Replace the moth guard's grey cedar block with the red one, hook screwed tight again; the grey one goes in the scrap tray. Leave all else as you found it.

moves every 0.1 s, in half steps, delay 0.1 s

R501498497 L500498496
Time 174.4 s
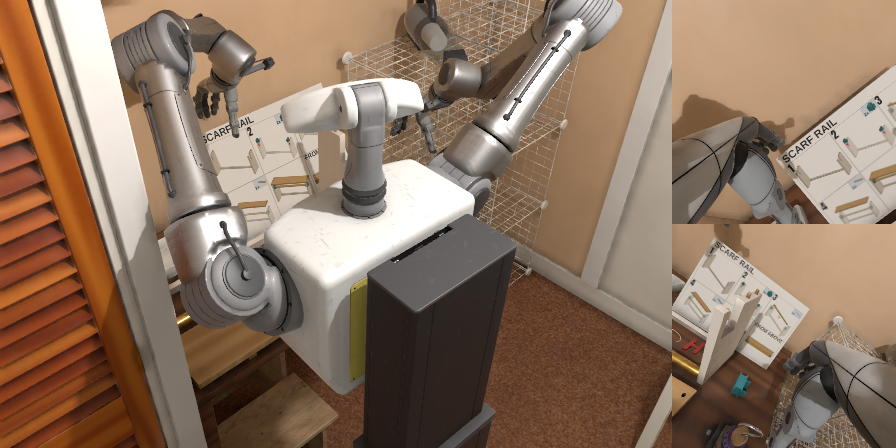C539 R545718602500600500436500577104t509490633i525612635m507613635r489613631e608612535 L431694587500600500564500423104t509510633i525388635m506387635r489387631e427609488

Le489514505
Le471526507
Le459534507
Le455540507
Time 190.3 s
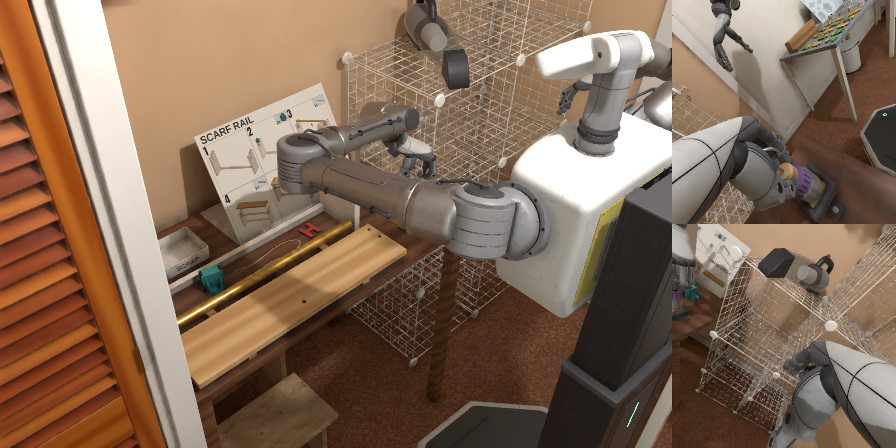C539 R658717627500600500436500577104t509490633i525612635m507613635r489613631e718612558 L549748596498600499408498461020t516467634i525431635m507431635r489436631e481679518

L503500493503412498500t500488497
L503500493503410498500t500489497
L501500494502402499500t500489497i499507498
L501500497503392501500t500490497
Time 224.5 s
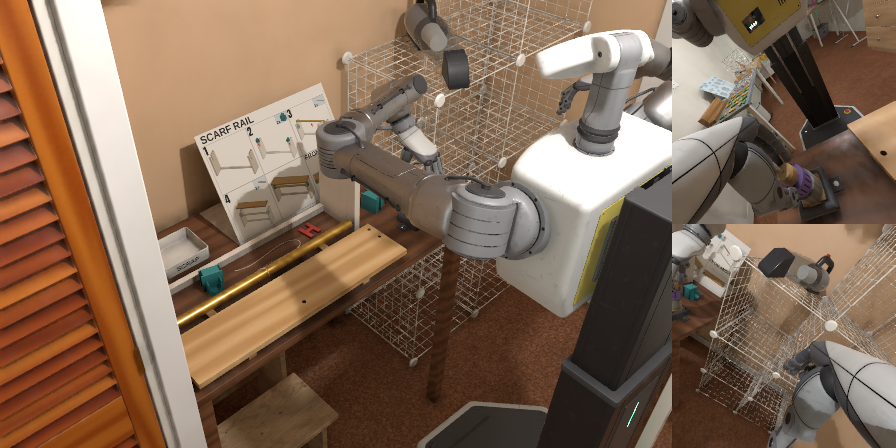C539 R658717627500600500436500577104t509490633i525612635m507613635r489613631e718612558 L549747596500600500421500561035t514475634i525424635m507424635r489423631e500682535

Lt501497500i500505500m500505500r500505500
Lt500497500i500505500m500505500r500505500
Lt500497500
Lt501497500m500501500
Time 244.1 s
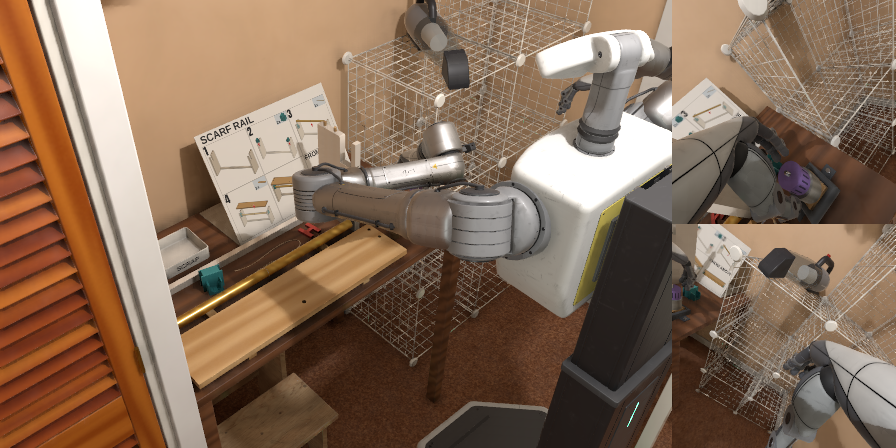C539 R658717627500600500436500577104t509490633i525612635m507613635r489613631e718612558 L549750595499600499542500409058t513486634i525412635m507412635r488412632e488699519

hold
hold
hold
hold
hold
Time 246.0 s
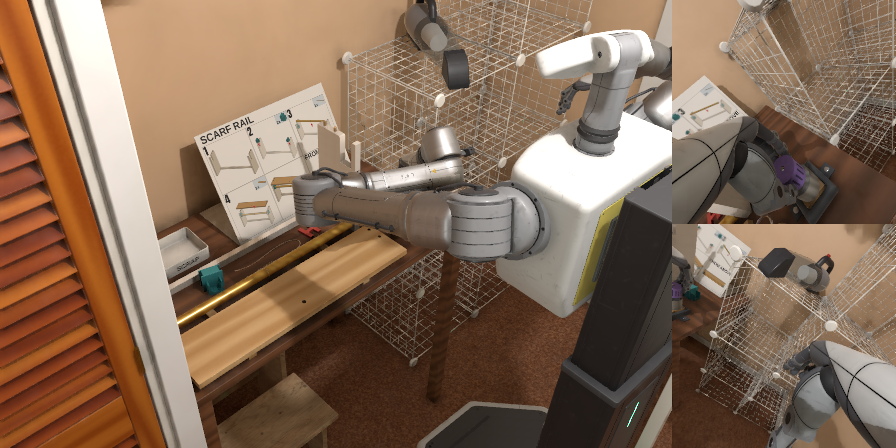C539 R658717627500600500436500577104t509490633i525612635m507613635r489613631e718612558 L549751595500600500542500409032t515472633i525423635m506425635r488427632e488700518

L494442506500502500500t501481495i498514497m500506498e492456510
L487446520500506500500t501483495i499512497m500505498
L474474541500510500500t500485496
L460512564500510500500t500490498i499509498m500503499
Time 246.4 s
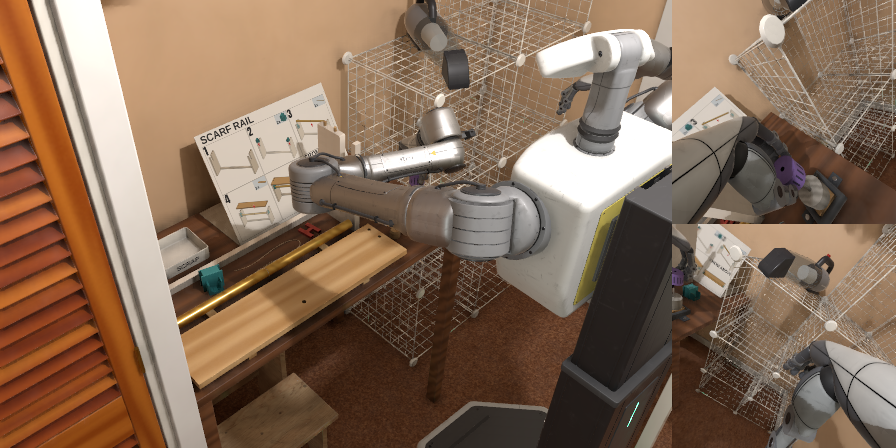C539 R658717627500600500436500577104t509490633i525612635m507613635r489613631e718612558 L548739597500600500540500408032t515472634i525424635m506425635r488429632e486692520

L452546573500510500500t500489498
L454564570502512499500t500487497i498510498
L467578552502512499500t500484496e512532500
L479592530503510501500t500484496i499511498m500504499e515544498
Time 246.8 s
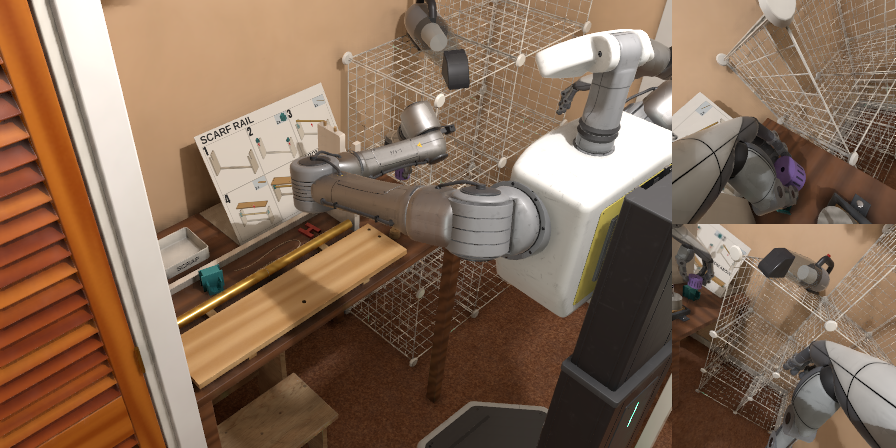C539 R658717627500600500436500577104t509490633i525612635m507613635r489613631e718612558 L539747612500600499532499405033t515473634i525424635m506425635r488429632e488694521

L489592512503508501500t500484496e515548493
L496580500503508501500t500484496
L498562497t500485496
L500546496t500485496
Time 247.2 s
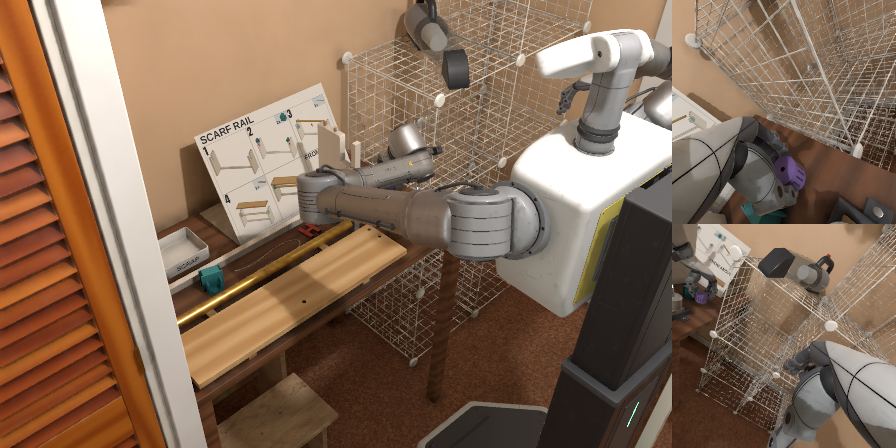C539 R658717627500600500436500577104t509490633i525612635m507613635r489613631e718612558 L536764616500600499526499403032t515473634i526424636m506425635r488429632e490702520

L501524497t500486496
L502510496502500499500t500486497i498510497m501503499
Lt500486497
Lt500485496i498511497
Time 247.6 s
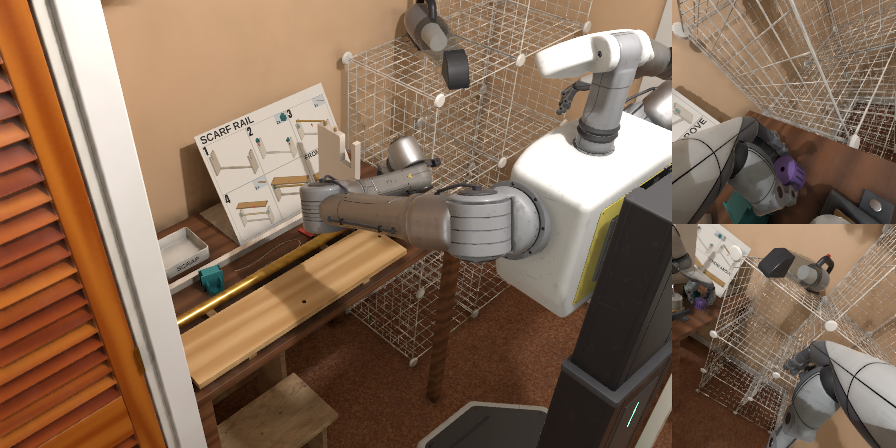C539 R658717627500600500436500577104t509490633i525612635m507613635r489613631e718612558 L536771616500600500525500403032t515473634i525424635m506425635r488429632e492707519

Lt500484496m500504499
Lt500483496
Lt500483496
Lt500492498i499505499m500502499
L499498498t500501500i501500500m501500500
Li500499500m500499500r500499500
Lm500499500
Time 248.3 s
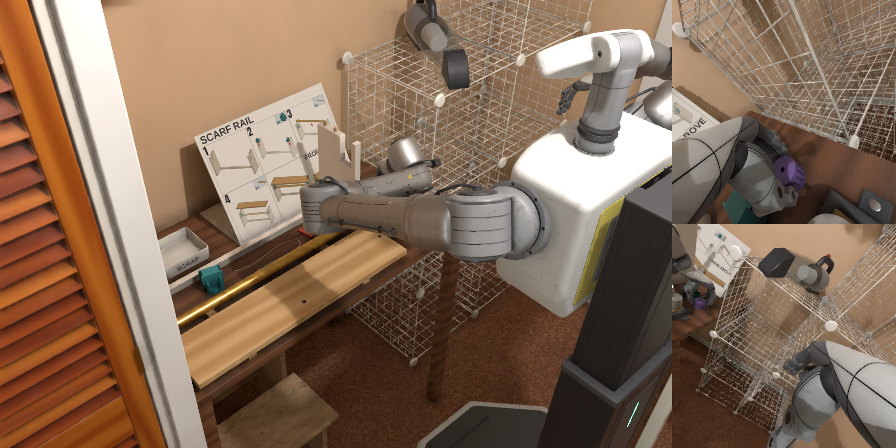C539 R658717627500600500436500577104t509490633i525612635m507613635r489613631e718612558 L536771616500600500525500403035t514475634i526423635m507425635r488429632e492707519

Lt500501500i499499500m500499500r500498500
Li500498500m500498500r500498500
Lt499506500i500495500m500494500r500494500
Lt499509500i500491500m500491500r500488500
Lt498511500i500490500m500489500r500484500
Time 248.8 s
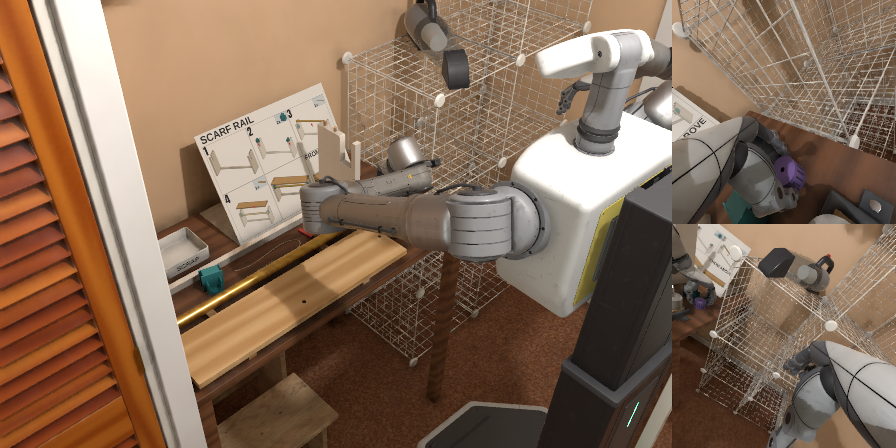C539 R658717627500600500436500577104t509490633i525612635m507613635r489613631e718612558 L536771616500600500525500403040t514477634i525420635m507421635r488425632e492707519

Lt499508500i500492500m500492500r500487500
Lt499505500i500496500
hold
hold
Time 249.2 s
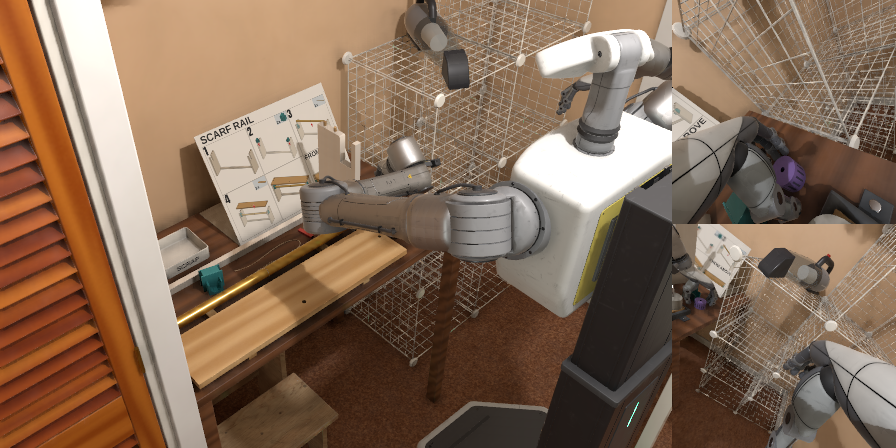C539 R658717627500600500436500577104t509490633i525612635m507613635r489613631e718612558 L536771616500600500525500403063t512488634i525409635m507410635r488409632e492707519

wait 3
L501496497
hold
L499482498
L499458498
L501432497e487458509
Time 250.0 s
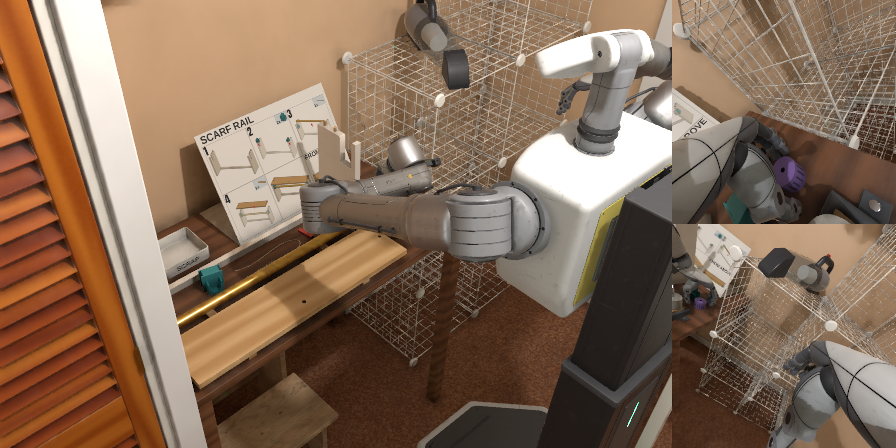C539 R658717627500600500436500577104t509490633i525612635m507613635r489613631e718612558 L536770616500600500525500403063t512489634i525409635m507410635r488408632e491706519

L500412496500496500500e486448511
L504400491500494500500e486442511
L510400482500492500500e488444510
L521416463498492501500
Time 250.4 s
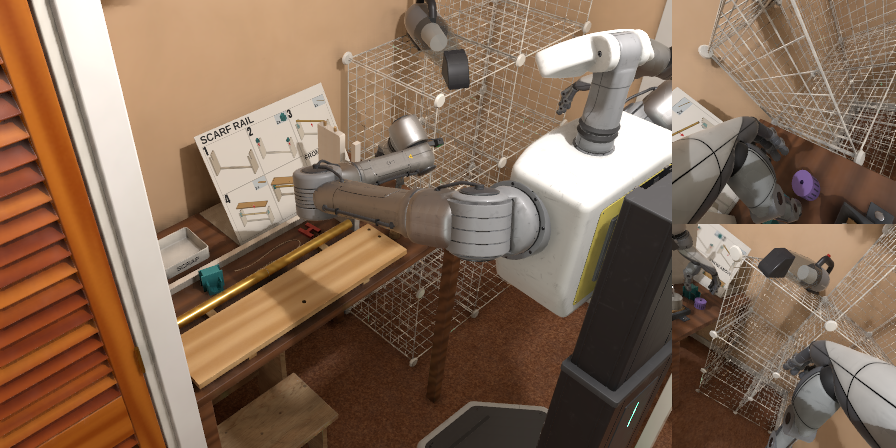C539 R658717627500600500436500577104t509490633i525612635m507613635r489613631e718612558 L537753616500600501528501404063t512489634i525409635m507410635r488408632e488696520

L535438440498490501500
L548464422500490500500
L551488413499490498500e496508493
L540526429497492499500
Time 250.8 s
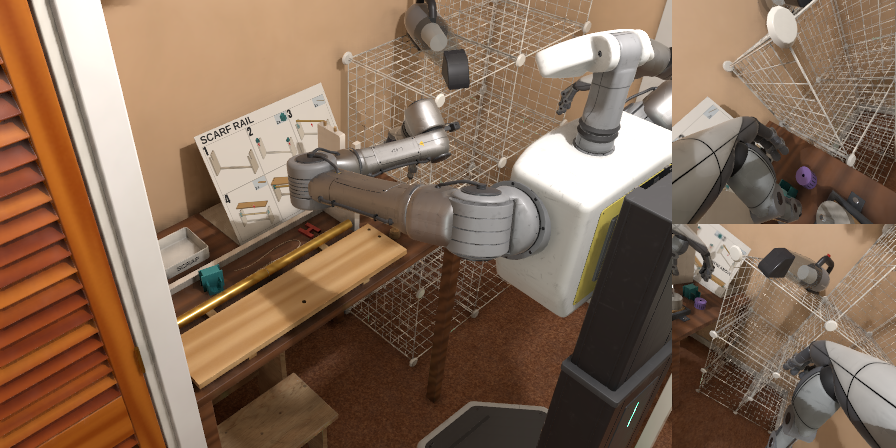C539 R658717627500600500436500577104t509490633i525612635m507613635r489613631e718612558 L544740605500600501534501406063t512489634i525409635m507410635r488408632e486691520

L522566460497492499500
L511588484497492499500
L503584493498494501500
L500566496500496500500e514536496
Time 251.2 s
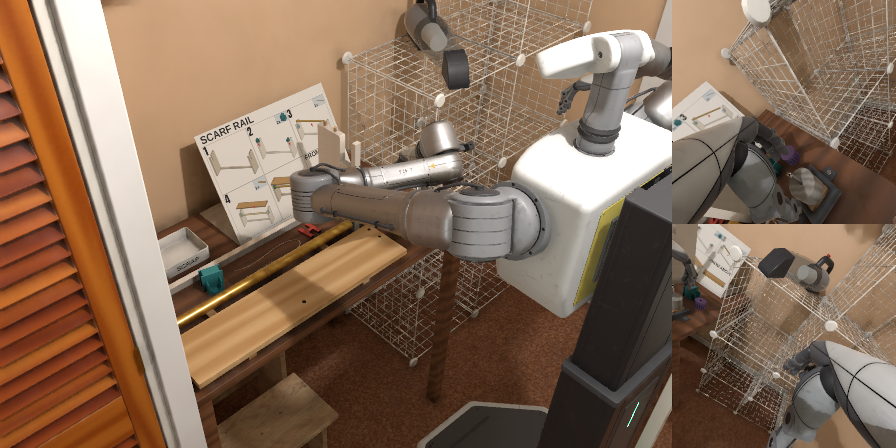C539 R658717627500600500436500577104t509490633i525612635m507613635r489613631e718612558 L549751596500600500540500408063t512489634i525409635m507410635r488408632e487700518

L500550496500498500500e510524496
L501530494e506514498
L501512497e504508500
hold
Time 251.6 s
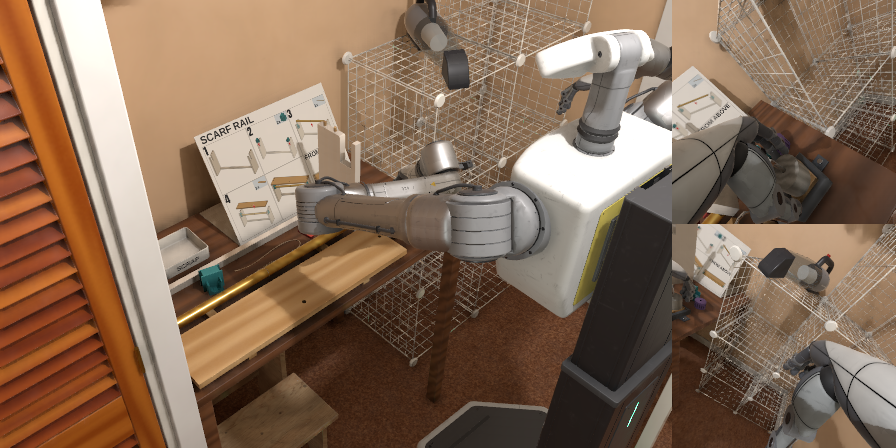C539 R658717627500600500436500577104t509490633i525612635m507613635r489613631e718612558 L549762595500600500541500409063t512489634i525409635m507410635r488408632e489706517

hold
Lt500498500i500501500
Lt501495500i500504500m500503500r500504500
Lt501492500i500507500m500507500r500507500
Lt502490500i500510500m500510500r500510500
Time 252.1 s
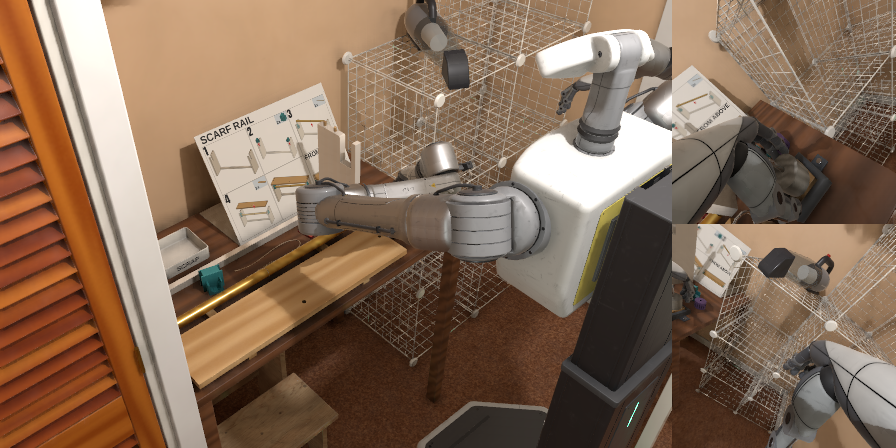C539 R658717627500600500436500577104t509490633i525612635m507613635r489613631e718612558 L549762595500600500541500409060t512487634i525411635m507411635r488409632e489706517

Lt501495500i500507500m500507500r500506500
Lt500492499i499505500m500501500r500506500
Lt501480496i499510498m499504499r500505500
Lt503468491i498517496m499508498
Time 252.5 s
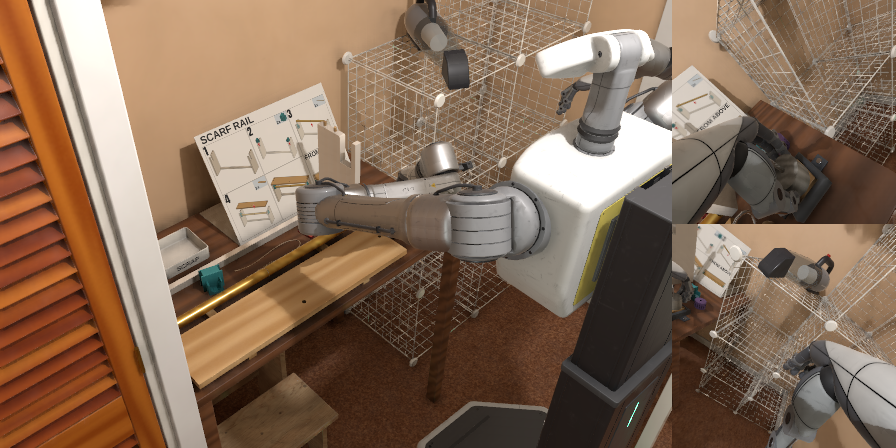C539 R658717627500600500436500577104t509490633i525612635m507613635r489613631e718612558 L549762595500600500541500409044t514479634i525419635m507419635r488419632e489706517

Lt502470491i498519496
L501482497t502470491i498521495m500511498r500502500
L501460497t502472492m501510498r500503500
L499444498t501475493i498519496
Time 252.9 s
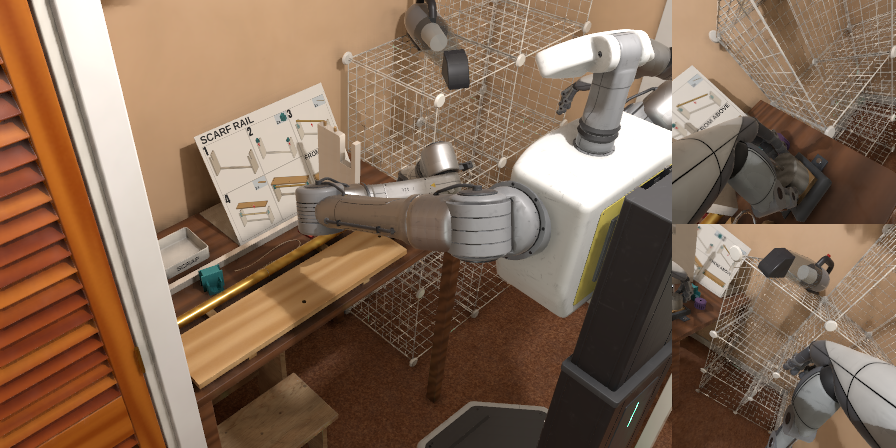C539 R658717627500600500436500577104t509490633i525612635m507613635r489613631e718612558 L549761595500600500541500409040t514475633i525419635m506419635r488423632e489706517

L499440498t501477494i498516497m500508498
L501438497t500481495i498513497m500507498e494462513
L501438497t500483496i499512497m500506498e494458513
L499436498500498500500t500485497i499511498m500505499e497460514
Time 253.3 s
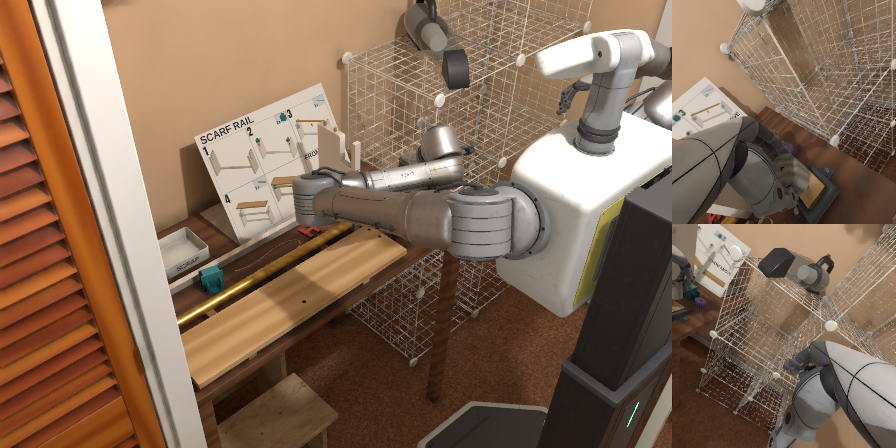C539 R658717627500600500436500577104t509490633i525612635m507613635r489613631e718612558 L549749595500600500541500409040t514476634i525419636m506420635r488426632e488699519

L498432497500496500500t500486497e496460512
L501412497500492500500t500485497
L501386497500488500500t500484497i498511498
L501370497500486500500t500484497e508424528
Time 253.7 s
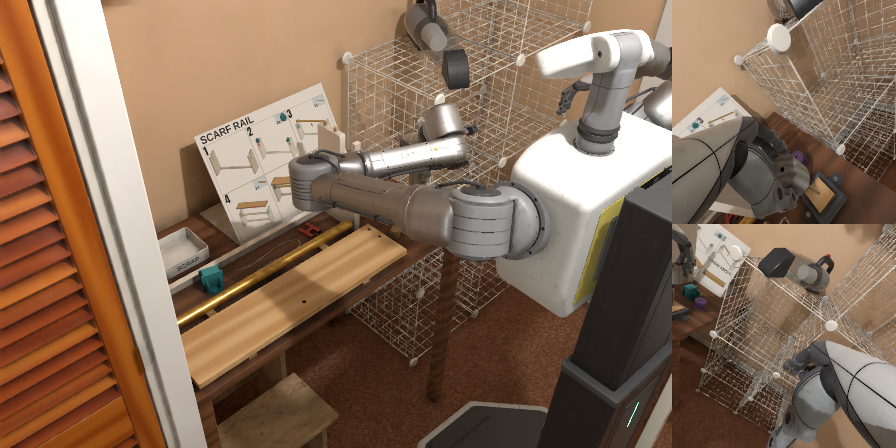C539 R658717627500600500436500577104t509490633i525612635m507613635r489613631e718612558 L549735595500600501544500410041t514477634i526420635m506420635r488426632e487691521

L501364497498484501500t500484497e504374526
L498364497498484501500t500484496e502338515
L490364495498482501500t499484496e507330500
L466380488500480500500t499484496e496370479
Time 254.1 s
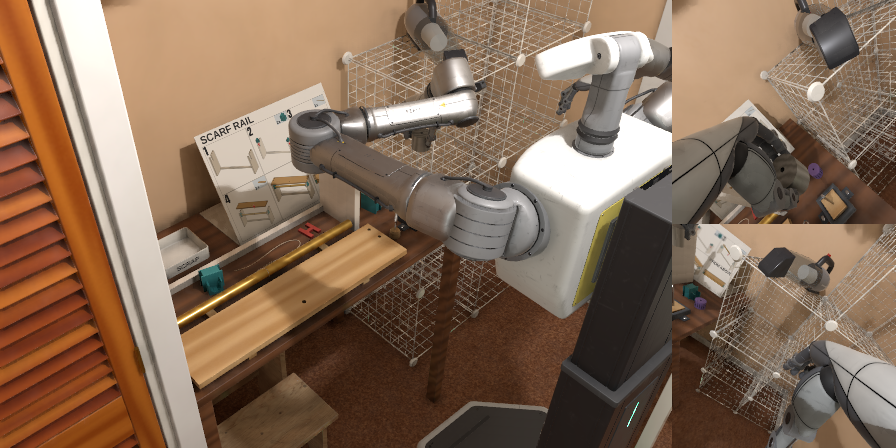C539 R658718627500600500436500577104t509490633i525612635m507613635r489613631e718613558 L549708595500600500554500416041t514477634i525420635m506420635r488426632e487667525

L436410481500478500500t499483497i499512498e481400455
L406450475500480500500t499482496i499513498e462436437
L385488472500482500500t499482496e448476426
L375516468500482500500t499482496e443512425
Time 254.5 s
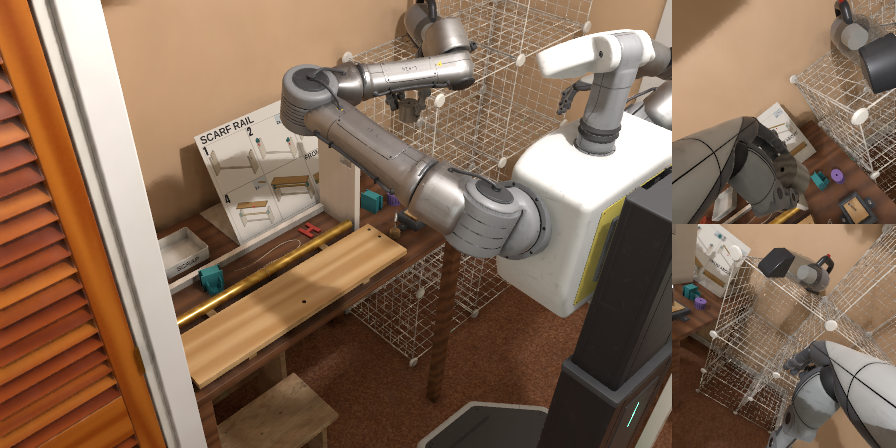C539 R658717627500600500436500577104t509490633i525612635m507613635r489613631e718612558 L537689592500600500566500425041t514477634i526420635m506420635r488426632e483644517

L373530467498482501500t499483496i498512497m501505498e445526426
L375534468498484501500t499484497i498511498e449530423
L377534467500484500500t499485497m501505499e456530424
L375534468501484502500t499484496e462528425
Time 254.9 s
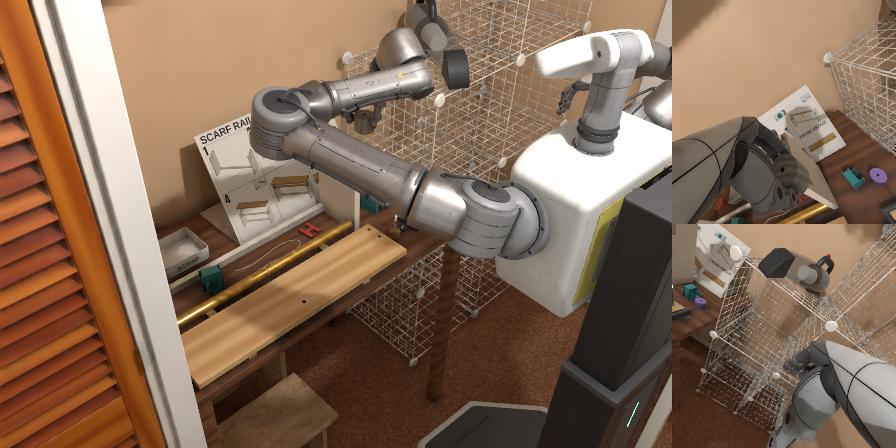C539 R658717627500600500436500577104t509490633i525612635m507613635r489613631e719612558 L511694586500600500575500433041t514477634i525420635m507420635r488426632e472648500

L373534467501484502500t499484496e467524426
L375534468501484502500t499484497e472532435
L375534468501482502500t498484497e476536437
L375536468500482500500t498484497e482536445
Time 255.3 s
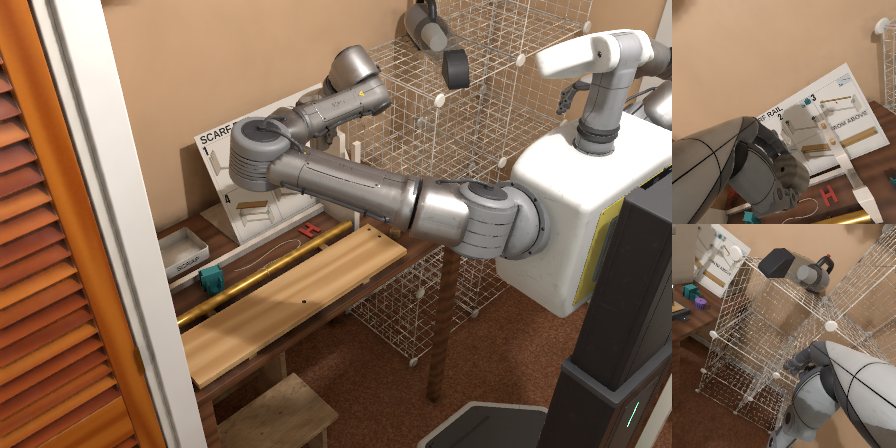C539 R658717627500600500436500577104t509490633i525612635m507613635r489613631e719612558 L484701580500600500582500442041t514477634i525420636m507420635r488426632e464654484

L374534466500484500500t498484497e486526448
L374532466501484502500t498484497e489520453
L377534467501484502500t498485497m500504499e491522460
L376534470501484502500t498485497i499510498e494520473
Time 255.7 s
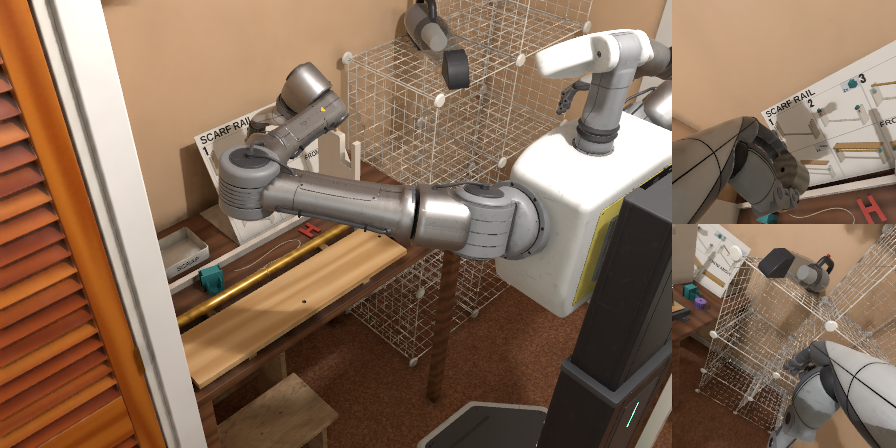C539 R658717627500600500436500577104t509490633i525612635m507613635r489613631e719612558 L458709573501600500588499453041t514477634i525420636m507420635r488426632e461659472

L374534469501484502500t498486497e496518479
L375534468501484502500t498486497e498516485
L375534468501482502500t498486497
L376536470502482503500t498486497
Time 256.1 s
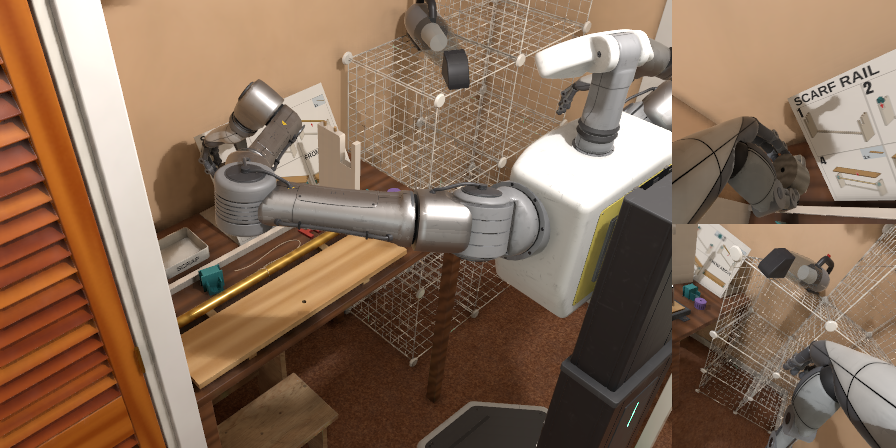C539 R658717627500600500436500577104t509490633i525612635m507613635r489613631e719612558 L431717567501600499593499463041t514477634i526420635m507420635r488426632e460663467

L379542470502482503500t498486497
L390556473501482502500t498486497
L408576478501482502500t498486497
L435596484502482503500t498486497e506552536
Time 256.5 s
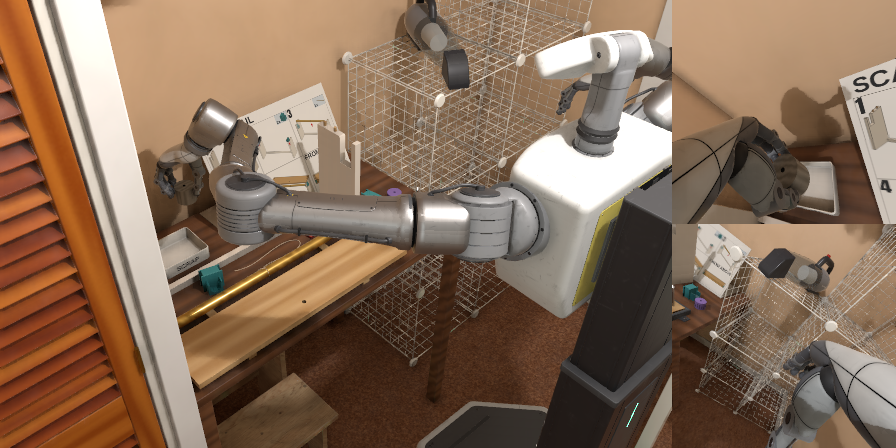C539 R658717627500600500436500577104t509490633i525612635m507613635r489613631e719612558 L406726560501600499597499476041t514477634i526420635m507420635r488426632e460669469

L466614491502482503500t498486497e509560537
L489604498502486503500t498486497
L501582502501490502500t498486497
L504546502501494502500t498486497
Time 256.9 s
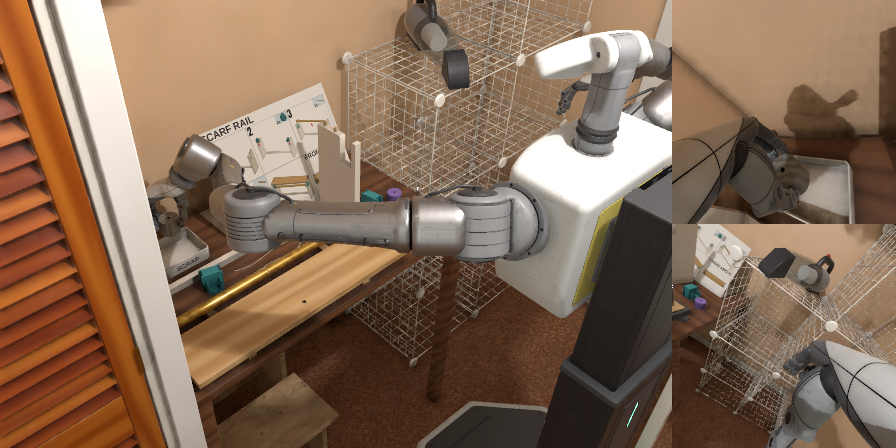C539 R658717627500600500436500577104t509490633i525612635m507613635r489613631e719613558 L396748558501600500599499488041t514477634i526420635m507420635r488426632e462681475

L504520500t498486497
Lt498486497
Lt498486497
Lt498486497
